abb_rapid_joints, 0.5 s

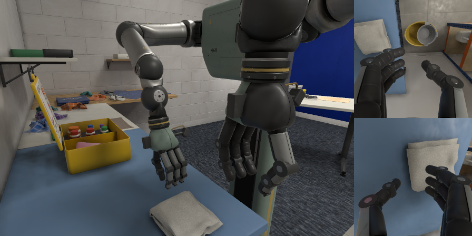R joints 87 0 -113 89 -52 0 81, 439 130 86, -4 25 -97, -12 96 26, 46, tips 0 -32 145, 23 31 147, 0 31 147, -23 31 147. L joints 121 71 -123 116 -83 7 38, 435 404 240, -1 1 -100, 9 100 1, 31, tips 0 25 145, 23 -23 147, 0 -23 147, -23 -23 146. Torso joints 773. Base. Camera 676 580 412, -49 -83 -28, -86 51 1
T_ROB_R: MoveAbsJ [87.4,0.3,-113.2,89.3,-52.0,0.2,81.3], vmax, fine, tool0;
T_ROB_R: g_MoveTo 45.9;
T_ROB_R: Set_thumb [0.0,-32.3,145.2];
T_ROB_R: Set_index [23.0,31.2,146.9];
T_ROB_R: Set_middle [0.0,31.2,146.8];
T_ROB_R: Set_ring [-23.0,30.7,146.9];
T_ROB_L: MoveAbsJ [121.3,70.7,-123.4,116.2,-83.0,7.0,37.9], vmax, fine, tool0;
T_ROB_L: g_MoveTo 30.7;
T_ROB_L: Set_thumb [0.0,25.2,145.0];
T_ROB_L: Set_index [23.0,-23.3,146.8];
T_ROB_L: Set_middle [0.0,-23.2,146.6];
T_ROB_L: Set_ring [-23.0,-23.1,146.5];
Set_torso [773.3];
Set_base [0.0,0.0,0.0];

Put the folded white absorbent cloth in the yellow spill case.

T_ROB_R: MoveAbsJ [86.1,-2.0,-113.9,86.5,-51.0,-0.1,80.7], vmax, fine, tool0;
T_ROB_R: g_MoveTo 45.6;
T_ROB_R: Set_thumb [0.0,-32.5,145.2];
T_ROB_R: Set_index [23.0,31.4,146.9];
T_ROB_R: Set_middle [0.0,31.3,146.8];
T_ROB_R: Set_ring [-23.0,31.4,146.8];
T_ROB_L: MoveAbsJ [121.2,70.7,-123.4,116.2,-82.9,6.9,37.8], vmax, fine, tool0;
T_ROB_L: g_MoveTo 30.9;
T_ROB_L: Set_thumb [0.0,25.3,145.0];
T_ROB_L: Set_middle [0.0,-23.6,145.8];
T_ROB_L: Set_ring [-23.0,-23.4,146.3];
Set_base [-0.1,-0.2,0.0];
